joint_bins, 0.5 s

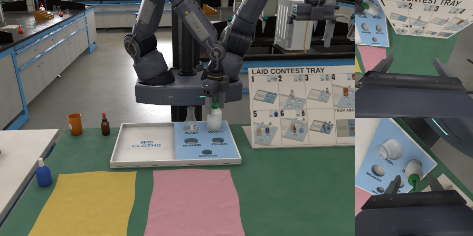R joints -45 53 8 111 -33 37 35, 286 95 912, 0 0 -100, -71 70 0, 72. L joints 5 11 -4 80 -19 85 -7, 437 361 1187, 0 0 -100, 0 100 0, 110. Torso joints 577. Base. Camera 1477 -69 1404, -91 1 -41, 2 100 -2

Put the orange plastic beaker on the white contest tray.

152 70 136 148 146 160 107 176 128 128 128 128 128 128 128 255 128 128 128 128
